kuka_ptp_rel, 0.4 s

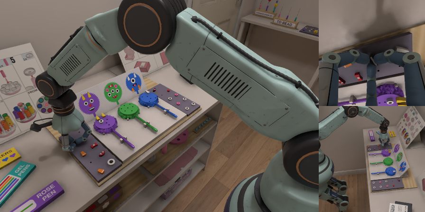R joints -14 49 75 -3 48 71, 571 148 32, 0 0 -100, 57 -82 0, 9, tips 0 -13 132, 11 6 132, -11 5 132. Torso joints 272. Base. Camera 60 393 606, 44 -65 -62, -80 -59 4

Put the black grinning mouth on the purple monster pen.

PTP_REL {A1 3.46, A2 -8.09, A3 8.33, A4 0.02, A5 -1.58, A6 1.36}
GRIP(0.0)
